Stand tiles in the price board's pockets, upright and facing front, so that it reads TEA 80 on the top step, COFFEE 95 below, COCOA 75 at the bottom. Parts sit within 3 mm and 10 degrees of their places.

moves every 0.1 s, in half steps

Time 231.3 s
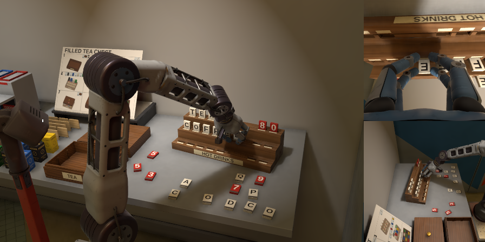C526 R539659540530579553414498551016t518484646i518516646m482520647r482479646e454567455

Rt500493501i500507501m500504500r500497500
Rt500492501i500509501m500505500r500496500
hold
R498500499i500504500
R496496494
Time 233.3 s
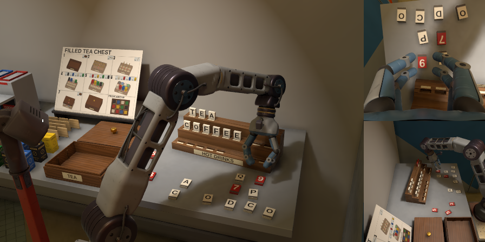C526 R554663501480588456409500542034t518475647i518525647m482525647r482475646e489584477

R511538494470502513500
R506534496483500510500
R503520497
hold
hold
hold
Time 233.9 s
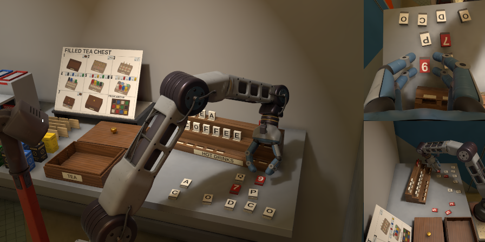C526 R555669500475581447409500542034t518475647i518525647m482525647r482475646e496591483

R497516501
R497530501500498500500
R500528500
R500514500500498500500
R500506500
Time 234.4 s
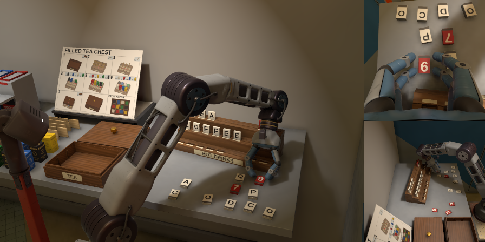C526 R555674500476581446409500541034t518475647i518525647m482525647r482475646e497592484

hold
hold
R500500500497500501500t500504500i500496500m500497500r500503500
Rt500506500i500493500m500493500r500506500
Rm500490500r500509500
Rt500506500i500495500m500495500r500504500
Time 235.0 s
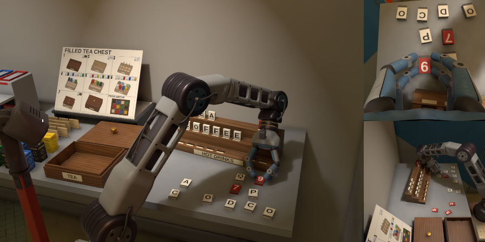C526 R555674500476580445409500541024t518480647i518520647m482521647r482479646e497593484

Rt500506500i500495500m500500499r500499500
Rt500502499i500497499m500496499r500503499
Rm500496499r500504499
Rt500501499i500497499m500493499r500507499
R501500498500496500500r500506499
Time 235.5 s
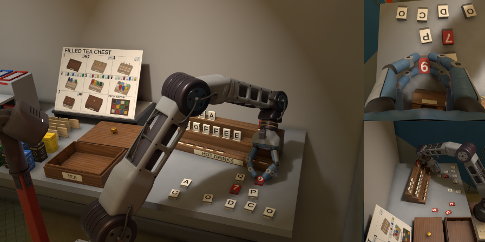C526 R555674500476580445408500540014t518485646i518515646m482520647r482480647e497593484

R500500496500492500500
R499500493498484499500
R498500490498476499500
R495500487500472500500
R496500483500468500500
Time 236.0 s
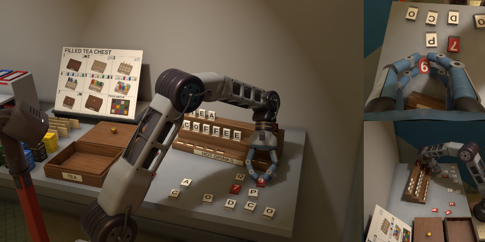C526 R555674497487580441402500521012t518486646i518513646m482519647r482480647e493589483

R497500481500466500500
R496500483500466500500
R496500485500468500500
R495500487500474500500
R498500490500482500500
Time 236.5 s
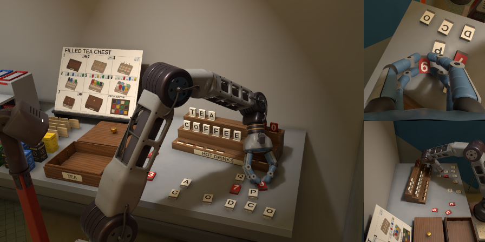C526 R554674493504580440400500493012t518486646i518513646m482519647r482480647e485583479

R499500493500488500500
hold
hold
hold
R500500500498500499500t500499500i500501500m500496499r500505499
Rt500495500i500505500m500500499r500501499
